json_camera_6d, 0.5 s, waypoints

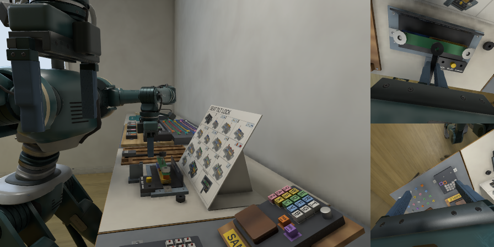R -157 -11 306, -1 99 15, 9 -14 99, 110. L -126 108 838, 0 99 14, 22 13 -97, 11. Base. Camera 332, 1 -99 -15
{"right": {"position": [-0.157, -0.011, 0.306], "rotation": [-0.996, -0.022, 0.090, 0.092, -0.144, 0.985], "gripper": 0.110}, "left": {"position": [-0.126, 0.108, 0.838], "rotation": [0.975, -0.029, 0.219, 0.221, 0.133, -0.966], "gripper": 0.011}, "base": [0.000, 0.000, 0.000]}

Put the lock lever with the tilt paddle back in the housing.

{"right": {"position": [-0.157, -0.011, 0.306], "rotation": [-0.996, -0.022, 0.090, 0.092, -0.144, 0.985], "gripper": 0.110}, "left": {"position": [-0.127, 0.116, 0.839], "rotation": [0.975, -0.024, 0.220, 0.221, 0.132, -0.966], "gripper": 0.000}, "base": [0.000, 0.000, 0.000]}
